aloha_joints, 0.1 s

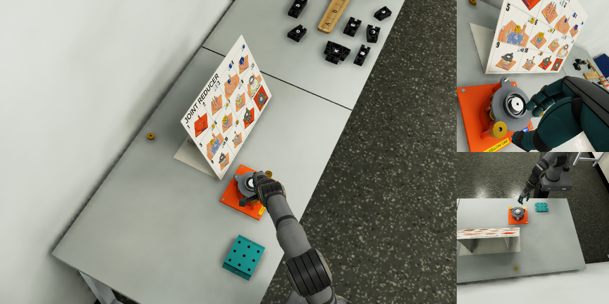R joints -18 20 -60 118 13 17 11, 401 -291 150, 0 0 -100, 52 -85 0, 33, tips 12 16 104, 18 62 105, 3 62 106. Torso joints 587. Base. Camera 212 411 1598, 20 -47 -86, -89 -46 4
[-0.306, 0.352, -1.053, 2.063, 0.232, 0.298, 0.199, 0.41, 0.012, 0.016, 0.104, 0.018, 0.062, 0.105, 0.003, 0.062, 0.106, 0.587, 0.000, 0.000, 0.000]

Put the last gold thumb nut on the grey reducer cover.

[-0.339, 0.336, -1.061, 2.082, 0.214, 0.281, 0.195, 0.45, 0.012, 0.014, 0.104, 0.018, 0.065, 0.105, 0.003, 0.064, 0.106, 0.587, 0.000, 0.000, 0.000]
